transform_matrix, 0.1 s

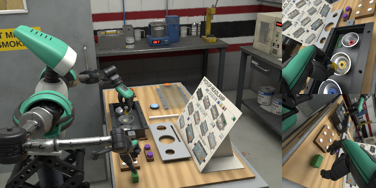R 383 -390 86, 36 0 -93, 0 100 0, 56, tips 15 11 124, 24 82 125, 7 82 125, -10 40 66, -21 39 60. L 409 78 97, 0 1 -100, -73 68 0, 3, tips 17 -34 124, 17 -60 125, 7 -45 63, -10 -43 56, -22 -42 51. Base. Camera 293 -1270 773, 14 91 -40, 99 -16 -3
right matrix: -0.934 -0.002 0.357 0.383 -0.003 1.000 -0.001 -0.390 -0.357 -0.002 -0.934 0.086; gripper: 0.056; thumb: 0.015 0.011 0.124; index: 0.024 0.082 0.125; middle: 0.007 0.082 0.125; ring: -0.010 0.040 0.066; little: -0.021 0.039 0.060
left matrix: -0.681 -0.733 0.002 0.409 -0.733 0.681 0.008 0.078 -0.007 0.004 -1.000 0.097; gripper: 0.003; thumb: 0.017 -0.034 0.124; index: 0.017 -0.060 0.125; middle: 0.007 -0.045 0.063; ring: -0.010 -0.043 0.056; little: -0.022 -0.042 0.051
base: 0.000 0.000 0.000

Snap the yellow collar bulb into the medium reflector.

right matrix: -0.934 -0.003 0.357 0.383 -0.003 1.000 0.000 -0.390 -0.357 -0.001 -0.934 0.086; thumb: 0.015 0.012 0.124; index: 0.024 0.083 0.125; ring: -0.010 0.039 0.066
left matrix: -0.699 -0.716 0.001 0.404 -0.716 0.699 -0.001 0.057 -0.001 -0.001 -1.000 0.075; gripper: 0.000; thumb: 0.019 -0.054 0.117; index: 0.019 -0.040 0.117; little: -0.021 -0.041 0.051
